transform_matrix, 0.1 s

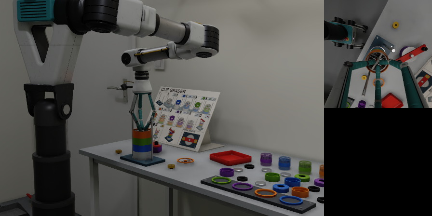R 490 -68 943, 0 0 -100, 95 -32 0, 11, tips 0 -15 200, 9 5 199, -8 5 199. Base. Camera -1041 -951 1283, 88 45 -14, 46 -89 -1
matrix: 0.324 0.946 -0.002 0.490 0.946 -0.324 -0.005 -0.068 -0.005 0.000 -1.000 0.943; gripper: 0.011; thumb: 0.000 -0.015 0.200; index: 0.009 0.005 0.199; middle: -0.008 0.005 0.199
base: 0.000 0.000 0.000

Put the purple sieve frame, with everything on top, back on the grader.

matrix: 0.347 0.938 -0.003 0.495 0.938 -0.347 -0.004 -0.067 -0.005 -0.001 -1.000 0.977; gripper: 0.022; thumb: 0.000 -0.019 0.200; index: 0.014 0.008 0.199; middle: -0.014 0.008 0.199
